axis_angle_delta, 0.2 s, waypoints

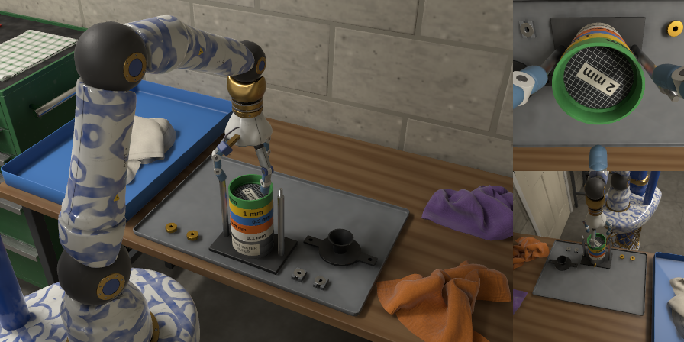R 444 103 208, 0 0 -100, 11 99 0, 98, tips 0 -55 147, 50 28 147, -50 29 147. Base. Camera -129 -690 912, 49 65 -58, 79 -61 -3

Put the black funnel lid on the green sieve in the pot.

position: 1.6 -1.7 2.9; rotation: -0.38 0.92 -0.13 0.1; gripper: 7.9; thumb: 0.0 0.7 0.0; index: -1.1 -0.6 0.0; middle: 1.0 -0.6 0.0
base: 0.0 0.0 0.0
